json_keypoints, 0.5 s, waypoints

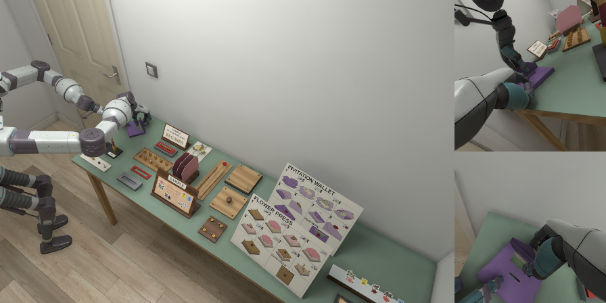R 835 18 44, -21 -3 -98, 97 15 -21, 28, tips 21 34 153, 30 83 155, 6 82 155. L 697 99 3, 28 -14 -95, -86 40 -31, 0, tips 44 -96 117, 40 -136 150, 8 -50 80. Base. Camera 576 -1624 1466, 34 59 -73, 89 -46 4
{"right": {"points": [859.5, 21.9, 161.5, 811.5, 14.1, 49.2, 857.9, 21.4, 39.1], "thumb": [21.3, 34.0, 153.3], "index": [30.0, 83.3, 154.6], "middle": [6.0, 81.6, 154.5]}, "left": {"points": [663.4, 116.4, 117.5, 688.2, 103.5, 0.4, 705.4, 95.4, 6.6], "thumb": [44.5, -95.9, 117.1], "index": [40.3, -136.1, 150.0], "middle": [7.6, -49.6, 80.3]}, "base": [0.0, 0.0, 0.000]}

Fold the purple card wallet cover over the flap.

{"right": {"points": [837.0, 22.2, 180.0, 793.1, 15.5, 66.0, 838.9, 22.6, 57.7], "thumb": [21.4, 33.8, 153.4], "index": [30.0, 81.0, 154.7], "middle": [6.0, 81.8, 154.6]}, "left": {"points": [664.4, 115.7, 116.6, 688.5, 103.5, -0.7, 705.8, 95.4, 5.4], "thumb": [44.5, -95.8, 117.1], "index": [39.3, -136.0, 150.0], "middle": [7.6, -48.9, 80.8]}}
